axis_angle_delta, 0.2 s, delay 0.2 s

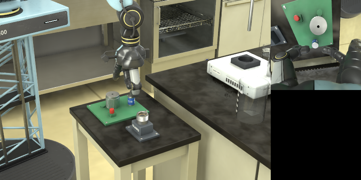R 587 209 54, 0 0 -100, -91 42 0, 35, tips 0 -30 158, 30 117 164, 0 28 160, -30 124 157. Camera 1684 -682 763, -69 57 -45, 64 77 -1

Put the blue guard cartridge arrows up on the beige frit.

position: 0.1 0.0 -3.3; rotation: -0.24 0.97 0.07 0.1; gripper: 3.6; thumb: 0.0 0.0 0.0; index: 0.0 0.5 -0.4; middle: 0.0 -0.1 0.0; ring: 0.0 0.0 0.0
